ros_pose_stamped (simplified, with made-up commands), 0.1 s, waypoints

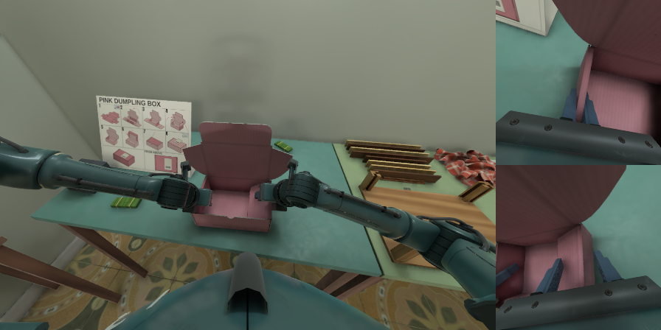R 450 -64 63, 53 25 -81, 6 -96 -26, 59. L 461 157 38, 54 -5 -84, -10 -100 0, 9. Base. Head 0 42. Camera 113 0 510, 74 0 -67, 0 -100 0
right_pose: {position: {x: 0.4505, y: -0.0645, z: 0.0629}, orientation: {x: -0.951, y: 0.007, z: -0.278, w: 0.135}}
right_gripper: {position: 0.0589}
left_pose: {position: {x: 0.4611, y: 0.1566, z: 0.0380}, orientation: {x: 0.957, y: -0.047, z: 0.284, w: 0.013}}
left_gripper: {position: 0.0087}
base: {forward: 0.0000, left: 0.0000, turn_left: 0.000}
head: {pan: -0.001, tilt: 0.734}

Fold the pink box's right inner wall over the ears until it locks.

right_pose: {position: {x: 0.4512, y: -0.0656, z: 0.0481}, orientation: {x: -0.959, y: 0.026, z: -0.277, w: 0.058}}
right_gripper: {position: 0.0563}
left_pose: {position: {x: 0.4615, y: 0.1571, z: 0.0372}, orientation: {x: 0.958, y: -0.048, z: 0.283, w: 0.013}}
left_gripper: {position: 0.0002}
base: {forward: 0.0002, left: 0.0005, turn_left: 0.000}
head: {pan: -0.004, tilt: 0.734}
